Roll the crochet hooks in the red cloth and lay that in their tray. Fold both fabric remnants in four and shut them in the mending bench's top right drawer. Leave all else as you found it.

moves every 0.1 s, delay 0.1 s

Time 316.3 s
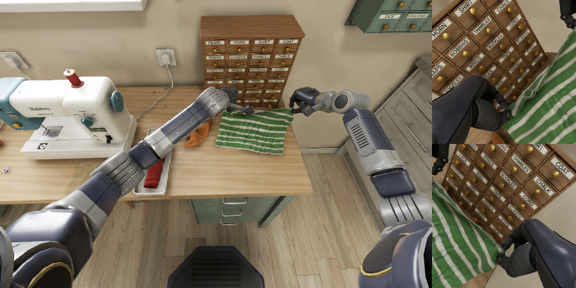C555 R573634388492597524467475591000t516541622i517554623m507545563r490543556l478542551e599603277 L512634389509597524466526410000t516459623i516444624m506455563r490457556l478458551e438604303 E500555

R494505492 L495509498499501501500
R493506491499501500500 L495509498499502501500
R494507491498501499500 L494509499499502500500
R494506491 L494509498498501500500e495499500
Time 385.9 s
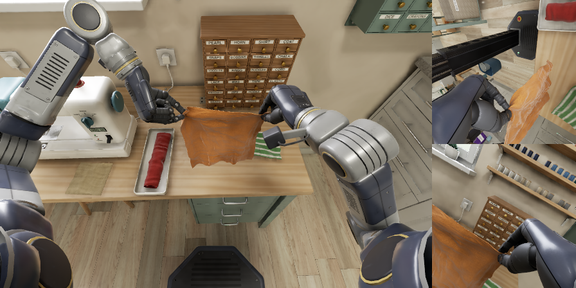C555 R527584335475586544492453588000t512541624i517551626m507545563r489543556l478542551e587614275 L476584335581556519517447583000t515460623i517446624m506455563r490457556l478458551e396576299 E500555

hold
hold
hold
hold
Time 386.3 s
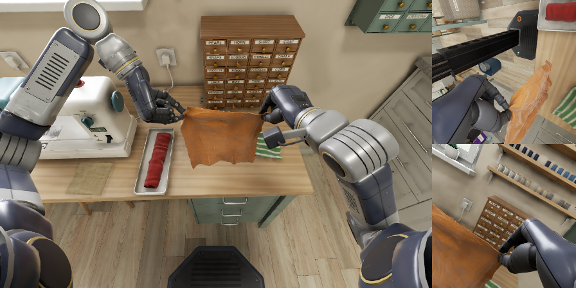C555 R527584335475586544492453588000t512541624i517551626m507545563r489543556l478542551e587614275 L476584335581556519517447583000t515460623i517446624m506455563r490457556l478458551e396576299 E500555

hold
hold
hold
hold
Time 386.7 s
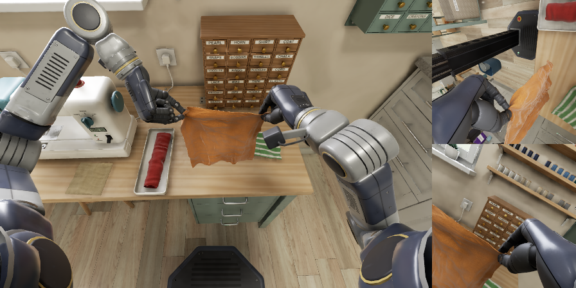C555 R527584335475586544492453588000t512541624i517551626m507545563r489543556l478542551e587614275 L476584335581556519517447583000t515460623i517446624m506455563r490457556l478458551e396576299 E500555

hold
hold
hold
hold
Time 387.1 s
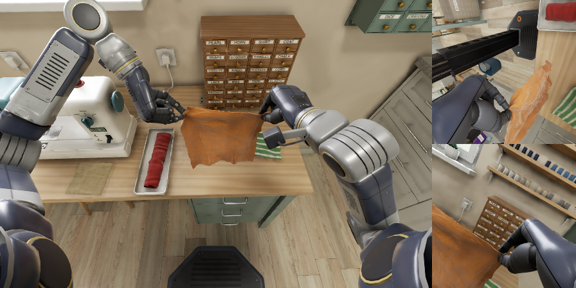C555 R527584335475586544492453588000t512541624i517551626m507545563r489543556l478542551e587614275 L476584335581556519517447583000t515460623i517446624m506455563r490457556l478458551e396576299 E500555

hold
hold
hold
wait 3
R500500496499499500500 L500500497500498500500
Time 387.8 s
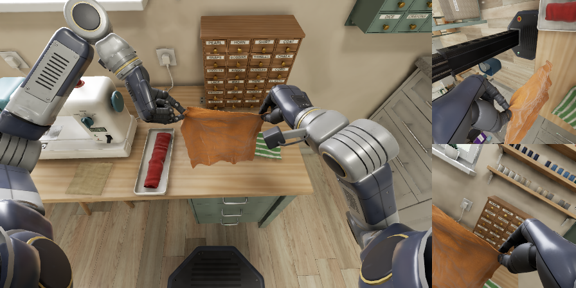C555 R527584335475586544492453588000t512541624i517551626m507545563r489543556l478542551e587614275 L476584335581556519517447583000t515460623i517446624m506455563r490457556l478458551e396576299 E500555

R501500493497498500500 L500501495500496500500
R501501490495497500500 L500502492500494501500
R500501488494496501500 L501503490499493501500
R501502486492495501500 L501505489498491501500e492505490
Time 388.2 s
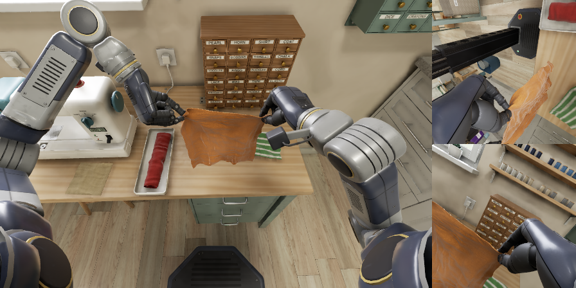C555 R527585333474588539490457590000t512541624i517551626m507545563r489543556l478542551e588613275 L475585334579556523513447584000t515460623i517446624m506455563r490457556l478458551e395577298 E500555

R501503485491494501500 L500506489498489501500
R501504486491493501500 L500506489498489501500
R500504487491493501500 L500506489498489500500
R500504488491494501500 L501507490498489500500
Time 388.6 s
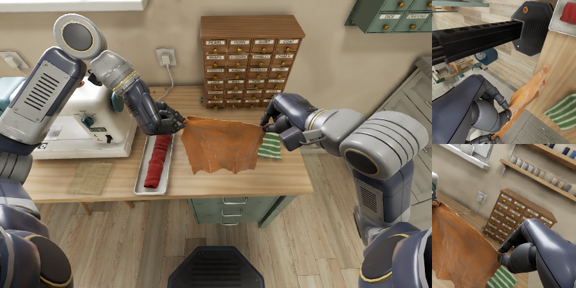C555 R527586327469592526483468593000t512541624i517551626m507545563r489543556l478542551e590612276 L476588330574558534500450587000t515460623i517446624m506455563r490457556l478458551e391580293 E500555

R501505489491494501500 L501507491498490501500
R501506491491493501500 L500508491498490501500
R501506493491493501500 L500508492498489501500e494505489
R501506495491494500500 L501508493498489501500e495504490
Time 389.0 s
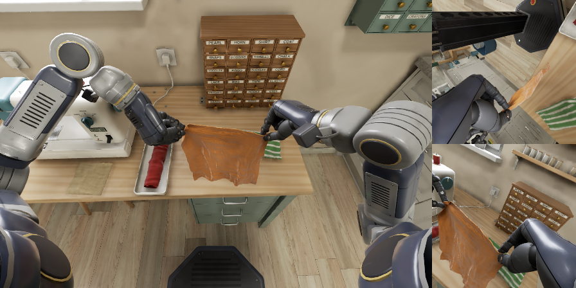C555 R527589322466594510474480594000t512542624i517551626m507545563r489543556l478542551e591611276 L476591327567560543486452587000t515460623i517446624m506455563r490457556l478458551e389584288 E500555

R500507496491494500500e504497500 L501508495498490501500e496505491
R500507496494496501500e501501497 L500509496499494500500e498506492
R500508497e498506493 L500510496
R500509497 L500511496500499500500
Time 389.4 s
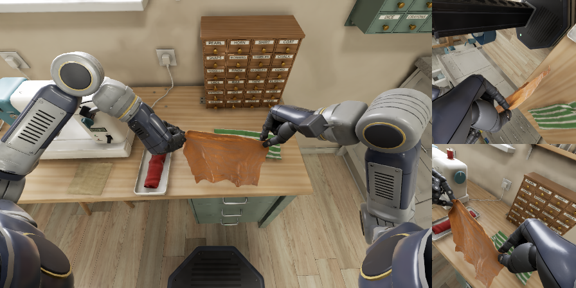C555 R527592320465594496466491594000t512542624i517552626m507545563r489543556l478542551e592611275 L476595325560562551475454585000t515460623i517446624m506455563r490457556l478458551e388586284 E500555

R500509497 L500511497
R501510498 L500512497
R501510498 L500512498
R500510498 L500512498
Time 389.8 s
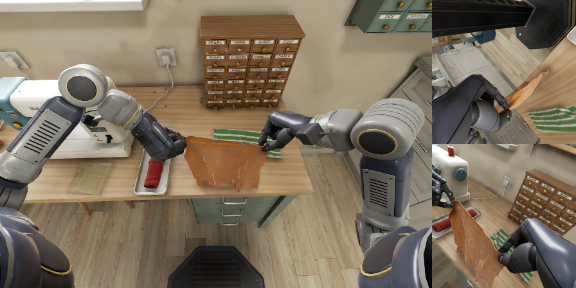C555 R527596319465593496466491594000t512542624i517552626m507545563r489543556l478542551e590615271 L476600324560562551474455585000t515460623i517446624m506455563r490457556l478458551e388589281 E500555

R500510499 L499512499
R500511502 L499512502
R500511505 L499511505
R501511508 L500511507
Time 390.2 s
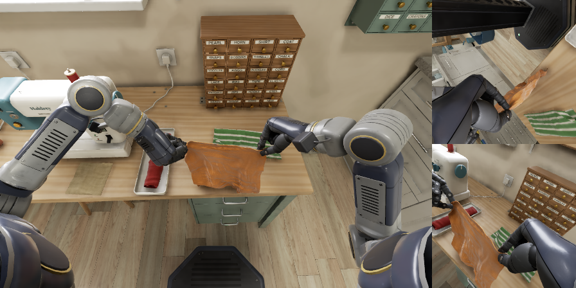C555 R527601319465593496466491594000t512542624i517552626m507545563r489543556l478542551e586619265 L476606325560561551474454585000t515460623i517446624m506455563r490457556l478458551e389593279 E500555

R501511510 L500511509
R501511512 L500511512
R501511513 L500511513e502499505
R500511514 L500511513
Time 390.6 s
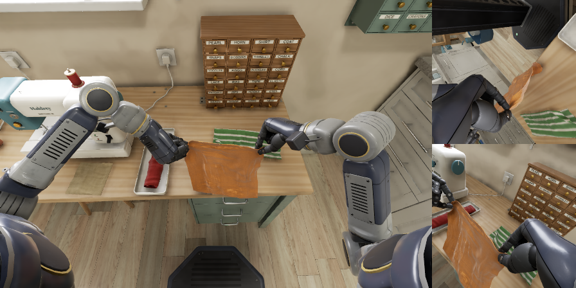C555 R527606324465594496466492594000t512542624i517552626m507545563r489543556l478542551e583621263 L475611329560562551474455585000t515460623i517446624m506455563r490457556l478458551e390595279 E500555

R500511514 L500511514
R501511514 L500511514
R501511514 L500510513
R500511512502501499500 L500510512
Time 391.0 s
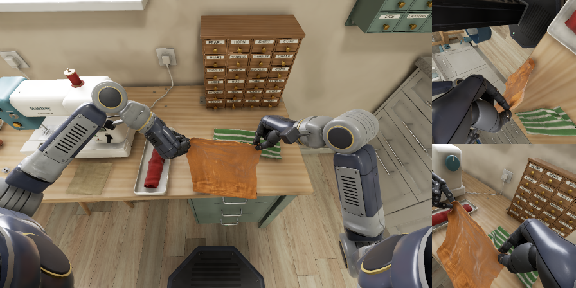C555 R527611331465594496466492594000t512542624i517552626m507545563r489543556l478542551e582622263 L476616335560562551474455585000t515460623i517446624m506455563r490457556l478458551e391595281 E500555

R500511511503502499500 L500511512
R500510510505503498500 L500511511
R500510510507504498500 L500510510
R500510510507505498500 L500510510
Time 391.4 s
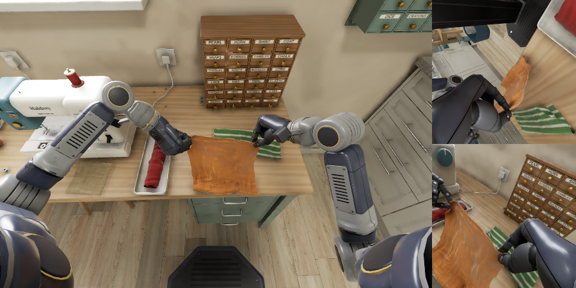C555 R527616336466594500468489594000t512542624i517552626m507545563r489543556l478542551e579624261 L476621341560562551474455585000t515460623i517446624m506455563r490457556l478458551e394596283 E500555

R500511509507505497500 L500510510
R500511510507504497500 L500511510
R500511510507504497500 L500511510e503498505
R500511510507505498500e484505485 L500510510
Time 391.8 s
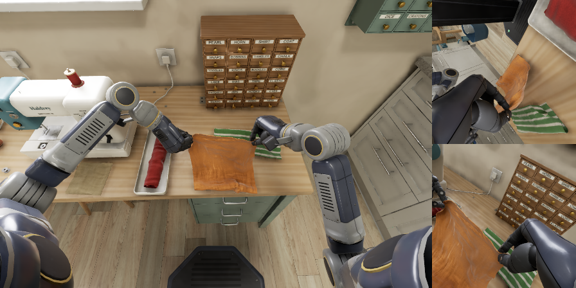C555 R527621342471595512474480594000t512542624i517552626m507545563r489543556l478542551e572627255 L476626346560562551474455585000t515460623i517446624m506455563r490457556l478458551e396597285 E500555

R500510509507505498500 L500510510
R500510509507504497500 L500510510
R500511510507504497500 L500510510
R500510509507504498500 L500509509
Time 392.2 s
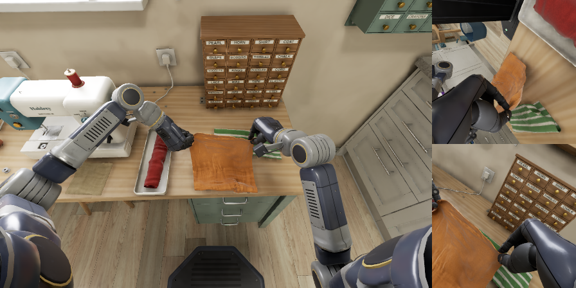C555 R527626347475594524479471593000t512542624i517551626m507545563r489543556l478542551e565629249 L476631351560562551474455585000t515460623i517446624m506455563r490457556l478458551e397597287 E500555

R500508507506504499500 L500508508
R500506505504503499500 L500506505
R500504503503502499500 L500503503
R500502501 L500501501
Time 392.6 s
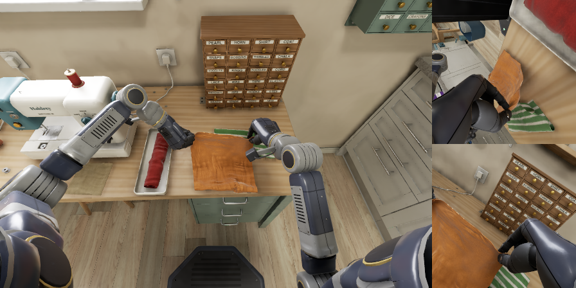C555 R527630351479592532484464592000t512542624i517551626m507545563r489543556l478542551e556631244 L476634355560562551474455585000t515460623i517446624m506455563r490457556l478458551e399597289 E500555

hold
hold
hold
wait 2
Re497500500
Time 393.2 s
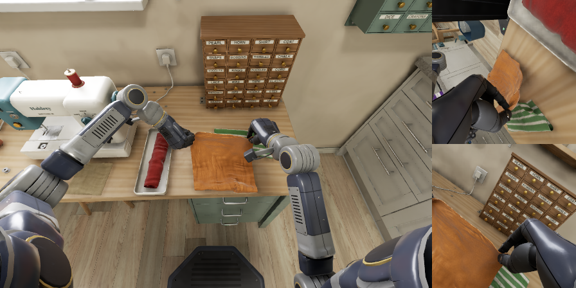C555 R527631351480592534484463591000t512542624i517551626m507545563r489543556l478542551e555631243 L476635355560562551474455585000t515460623i517446624m506455563r490457556l478458551e400597289 E500555

hold
hold
Re497501501
hold
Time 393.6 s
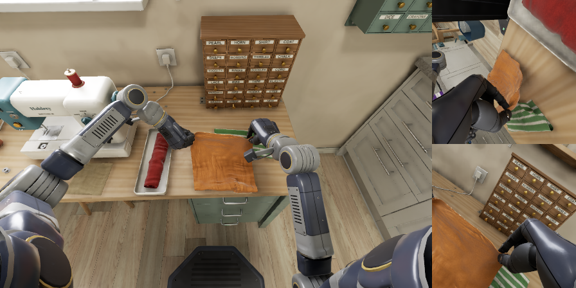C555 R527631351480592534484463591000t512542624i517551626m507545563r489543556l478542551e554631243 L476635355560562551474455585000t515460623i517446624m506455563r490457556l478458551e400597289 E500555

hold
R502501498 L501501498
R501503496501500500500 L501503496
R501505493 L501504494
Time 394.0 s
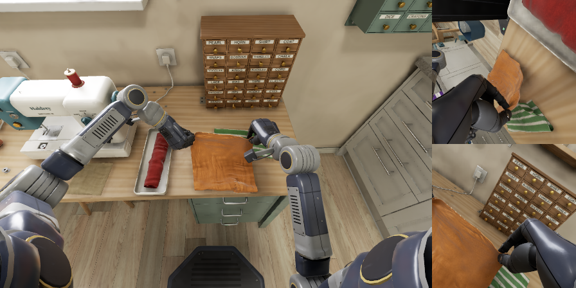C555 R527631351480592534484463591000t512542624i517551626m507545563r489543556l478542551e552631243 L476635355560562551474455585000t515460623i517446624m506455563r490457556l478458551e400597289 E500555

R502506492502500500500e489498485 L501505492
R502508490502500500500e489497483 L502507490
R501511488502500500500 L502509489
R503510488502500500500 L502509488
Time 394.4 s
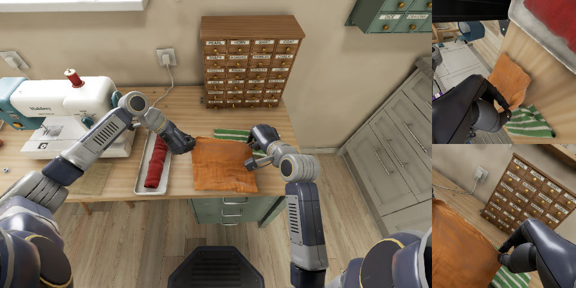C555 R527635348480591536484461591000t512541624i517551626m507545563r489543556l478542551e547630236 L476638351560562551474454585000t515460623i517446624m506455563r490457556l478458551e399599287 E500555

R503509488502500500500 L502508488
R503509488502500500500 L502507489
R502508487502500500500 L502507489
R502508487502501500500 L502507488
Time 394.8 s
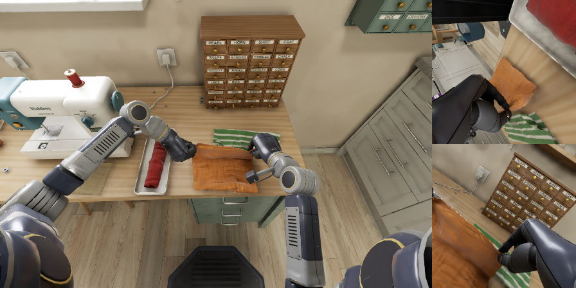C555 R528639343480590539484458589000t512541624i517551626m507545563r489543556l478542551e540628228 L477642347560562551474454585000t515460623i517446624m506455563r490457556l478458551e399603283 E500555

R502508487502501500500 L502506488e497503493
R502508486502500500500 L502506488
R502508486 L501506488
R502508487502500500500 L502507488
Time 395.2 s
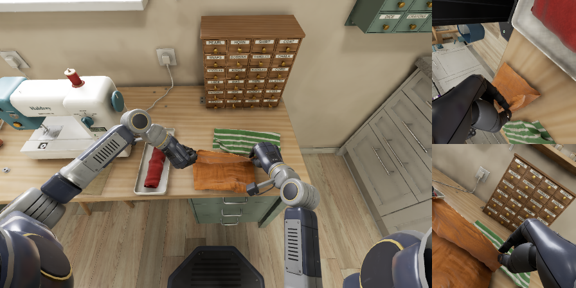C555 R529642337480589541484455588000t512541624i517551626m507545563r489543556l478542551e535624220 L478645342560562551474454585000t515460623i517446624m506455563r490457556l478458551e398604279 E500555

R502508487 L502507489
R502509487502500500500 L502507489
R502509488502500500500 L502507489
R502510488502500500500 L501508489
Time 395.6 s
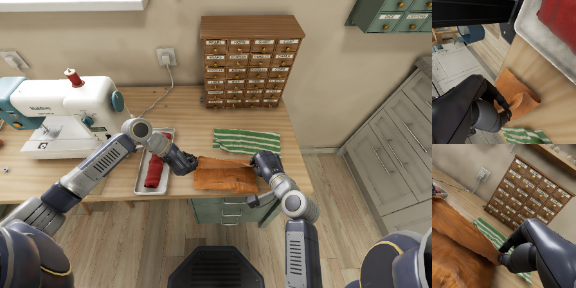C555 R530646332480588544485453587000t512541624i517551626m507545563r489543556l478542551e533621213 L479648338560561551474454585000t515460623i517446624m506455563r490457556l478458551e398607275 E500555

R501510488502501500500 L501508489
R501510488503501499500 L502508489
R502510488503501499500 L502508489
R502510488502500499500 L502508489
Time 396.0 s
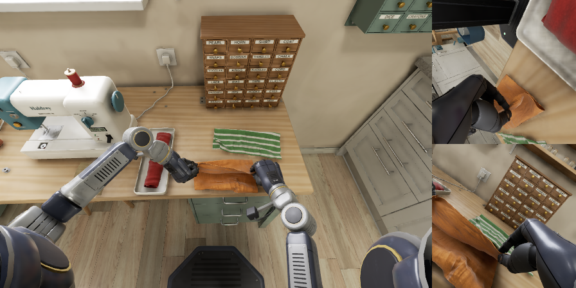C555 R530650328481586547485450585000t512541624i517551626m507545563r489543556l478542551e534617206 L479652333560562551474454585000t515460623i517446624m506455563r490457556l478458551e399610271 E500555

R502510489502500500500 L502508490
R502511490503501500500 L501509490
R502511490e513494490 L502509490
R502510490502500500500e509495492 L502509491
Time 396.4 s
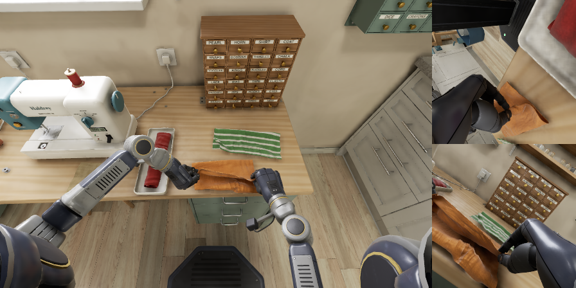C555 R531655323482584551485447584000t512541624i517551626m507545563r489543556l478542551e540614201 L480656329560562551474454585000t515460623i517446624m506455563r490457556l478458551e399612266 E500555

R501509492 L501508493
R501507494 L501506494
R501504496 L501504496
R501503497
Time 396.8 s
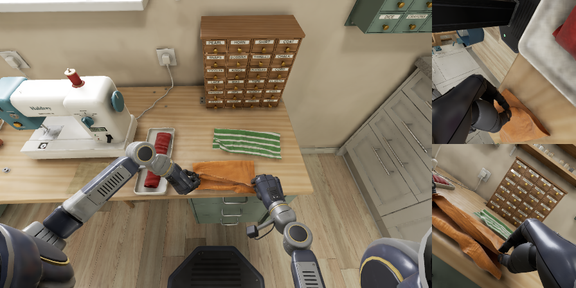C555 R531658321482584552485446583000t512541624i517551626m507545563r489543556l478542551e543613199 L480659326560562551474454585000t515460623i517446624m506455563r490457556l478458551e400613263 E500555

hold
hold
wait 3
R500498500501500500500
hold
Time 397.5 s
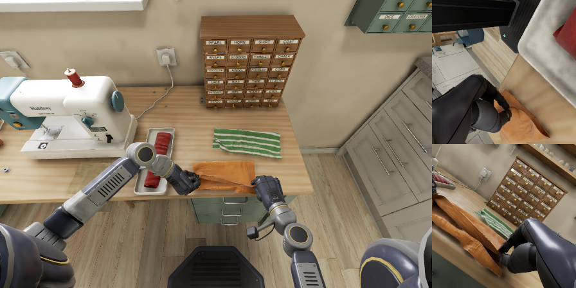C555 R531659320482584552485446583000t512541624i517551626m507545563r489543556l478542551e544613198 L480660326560562551474455585000t515460623i517446624m506455563r490457556l478458551e400613263 E500555

hold
hold
L500500498t502490497i502510497
Lt501492497i501508497
Lt501493498i501507498r500500501l500500501
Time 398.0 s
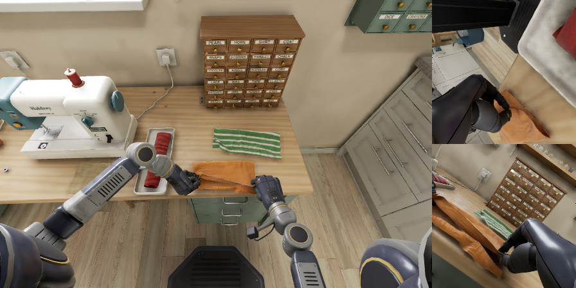C555 R531659321482583552485445582000t512541624i517551626m507545563r489543556l478542551e544613198 L480660326560562551474455585000t515460623i517446624m506455563r490457556l478458551e400613263 E500555

L500499498t500499499i500501499m500502503r500500503
Lt500505501i499495501m500500506r500502508l501501504
Lt500507501i499493501m500501507r500501506l501502505
Lt500507501i499493501r500501503
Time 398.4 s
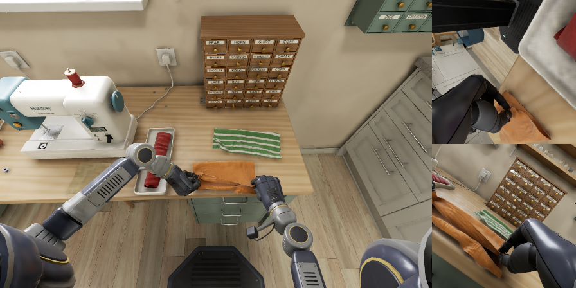C555 R531659321482583552485445582000t512541624i517551626m507545563r489543556l478542551e544613198 L480660326560562551474454585000t515462623i516445624m506457566r490458559l478458553e400614262 E500555

Lt500504501m500500502r500500502
Lt500505500i499495500m500500502r500500502l500500502
L500499499m500500502r500500502
Lm500500502r500500502l500500502
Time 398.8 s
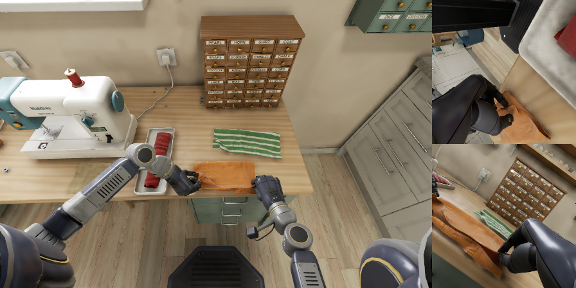C555 R531659321482583552485445582000t512541624i517551626m507545563r489543556l478542551e544613198 L480660326560562551474455585007t515469624i515438625m507456571r490459564l478460557e400614262 E500555

Lm500500502r500501501
L500500498t500504500i500496500r500501501
Ll500501501
hold
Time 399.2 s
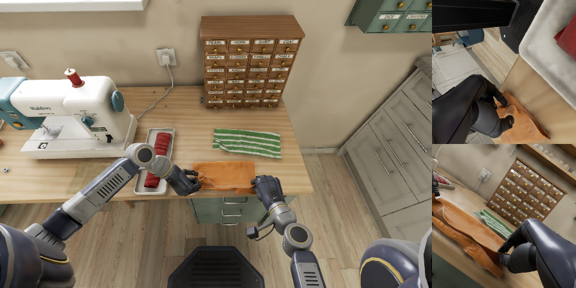C555 R531659321482583552485445582000t512541624i517551626m507545563r489543556l478542551e544613198 L480660326560562551474455585012t515472624i515435625m507457574r490460566l478460559e400614262 E500555

L500499499l501501501
hold
hold
hold
hold
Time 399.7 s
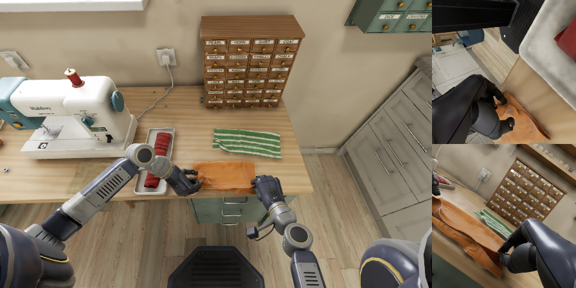C555 R531659321482583552485445582000t512541624i517551626m507545563r489543556l478542551e544613198 L480660325560562551474455585016t515475624i515432625m507457574r490460566l479461560e400614262 E500555

Rt505516494i503483493m500500501r500500501l500500501 L499499498
Rt504508497i501492496m500499505 L498499498
R500500499t504497500i500503500m500501507r500499505l501499504 L496499497
Rt503497500i499504500m500499509r500498505l501498505 L494498496
Rt504490501i499511500m500499507 L493497496
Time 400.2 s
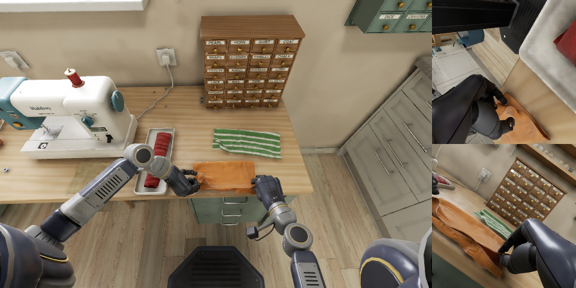C555 R531659321482583552485445582000t512540624i516553625m507544567r490543558l478542552e544613198 L479659325560562551474454585016t515475624i515432625m507457574r490460566l479461560e399613261 E500555

Rt502494500i499507499r500500502 L493496496
Rt501491500i499510500r500500502l500500502 L493496497
Rt500495500i500505500 L494496497
Ri500504500r500500502l500500502 L494495496
